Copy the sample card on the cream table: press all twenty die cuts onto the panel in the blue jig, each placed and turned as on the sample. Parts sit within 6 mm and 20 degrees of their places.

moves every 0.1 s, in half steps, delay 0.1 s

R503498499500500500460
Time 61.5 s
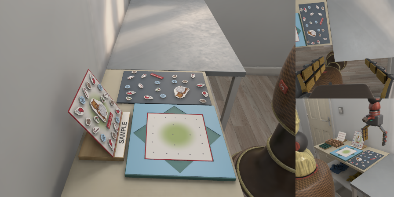C538 R573543481500600500509500600132e647420430

R496506490500500500460
R485520473500498500460
R473536455
R465550443500498500500
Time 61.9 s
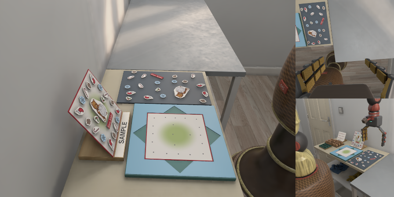C538 R571546477500600500508500600132e646421430

R460558439
R461560437499496502460
R462562438499496502460
R462564438499496502460
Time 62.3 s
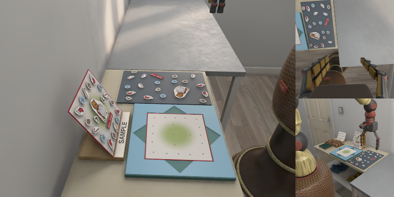C538 R562559465501600500506500600105e637424430

R461568437499498502460
R461570437499498504460
R461574437499498504460
R460574439499496502460
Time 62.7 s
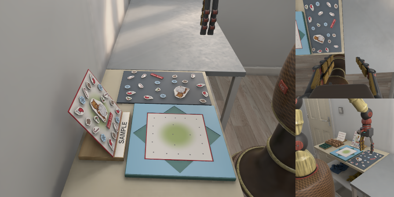C538 R554574452501600500505500600077e626430429

R460576439499496502460
R462580438499498502463
R462584438499498504500
R460584439499496504500
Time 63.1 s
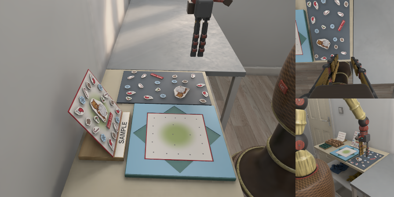C538 R545590439501600501503499600041e612439426

R467572448
R475552464
R488528480
R498512495
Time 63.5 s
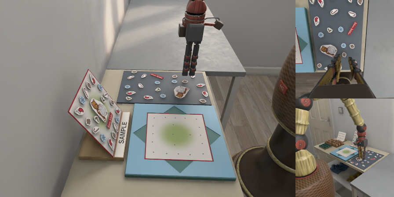C538 R538604430501600501502499600026e600449422

hold
hold
hold
hold
hold
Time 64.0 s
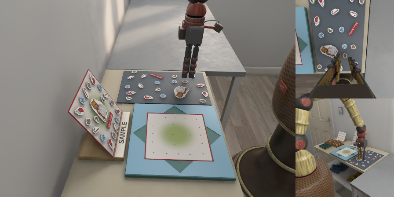C538 R538605429500600500502500600026e598450422

hold
R504494501
hold
hold
hold
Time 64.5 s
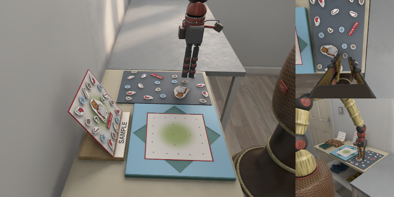C538 R538605429500600500502500600026e599450422

R499526504498500499500
R496552505
R498550506499498497500
R499524504500498500487
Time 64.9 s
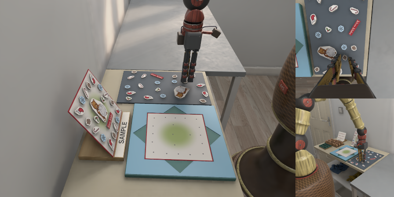C538 R538612430501600499501501600026e595454423

R504506501
hold
hold
hold
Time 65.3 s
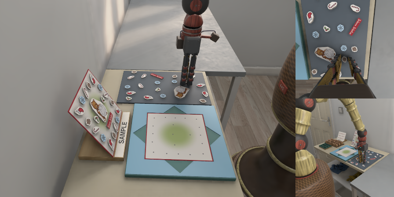C538 R538614430500600499501501600024e593456423

hold
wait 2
R502498501500500500493
R502498501500500500504
hold
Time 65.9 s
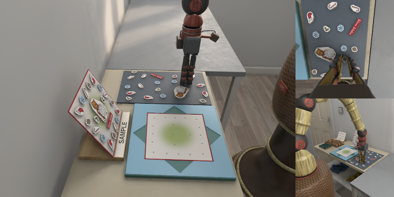C538 R538614430501600499501501600019e593456423

hold
R501480503
R501464498
R493464474497492501500
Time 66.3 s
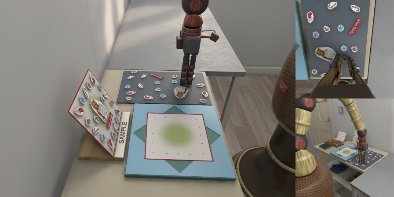C538 R537612430500600500501500600019e595454423

R487476445498482499500
R478484420500472500500
R471484405500466500500
R473486396500464500500
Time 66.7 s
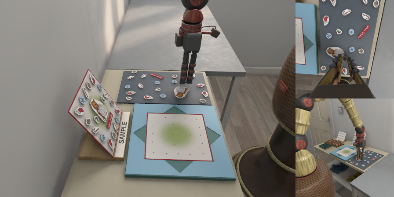C538 R535608420501600499490501599019e595453417

R473486396497466501500
R474488399497466501500
R474490399497464501500
R474494399497464501500
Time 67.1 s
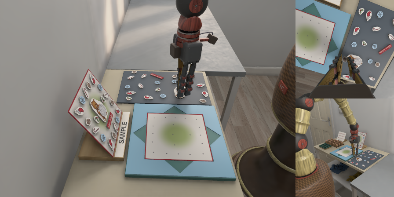C538 R529606399501600500465500594019e593454406

R472496398497464501500
R472498398497464501500
R472500398497464501500
R474504399497466501500
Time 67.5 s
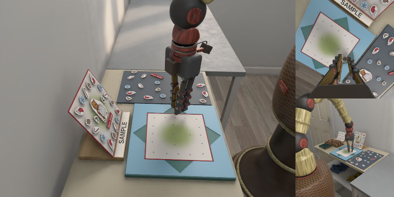C538 R522605377501600500442501582019e591458394

R472504398497466501500
R472506398499464502500
R474510403499466502500
R479508423497476501500
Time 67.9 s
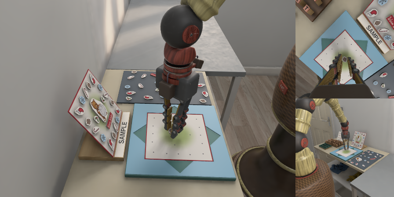C538 R516607356501600500424501565019e588466383

R488504450497486501500
R494498478
hold
hold
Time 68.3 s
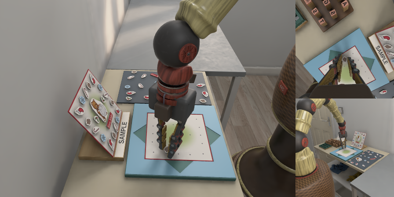C538 R513609344501600499416501555019e586471376

hold
R501504503500496500500
R501510503500492500500
R501512503
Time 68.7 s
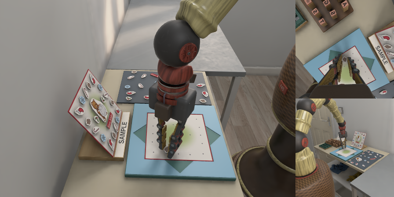C538 R513609344501600499416501554019e586471376

R504508501500498500510
R504504501500500500508
hold
R501498503
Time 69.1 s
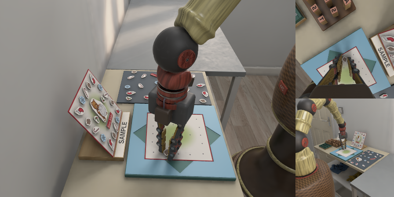C538 R513612344501600499414501552019e585473376

hold
hold
hold
hold
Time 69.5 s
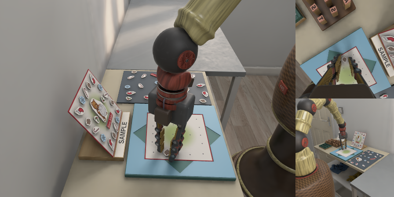C538 R513612344501600499415501552027e585473376

hold
R502486501
R504478500
R516480491
R528494483
R523506486
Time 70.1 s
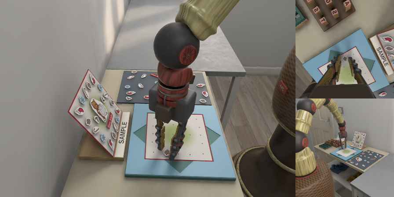C538 R514610343501600499414501552027e586471376

R509510495
R504508501
hold
R504504501
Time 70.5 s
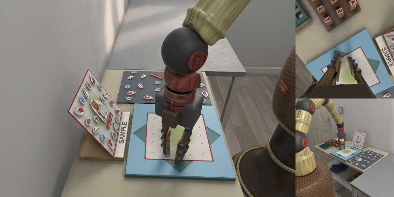C538 R516611341500600499415501552027e587471375

hold
R504502501
R504488501
R502474505498500499496
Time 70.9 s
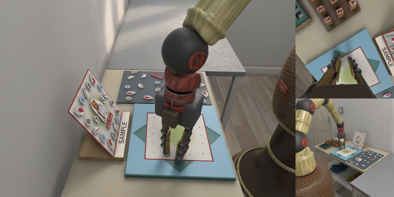C538 R516611341500600499415501552027e587471374

R493470527500502500500
R486476557500504500500
R477484585500506500500
R469484600500508500500
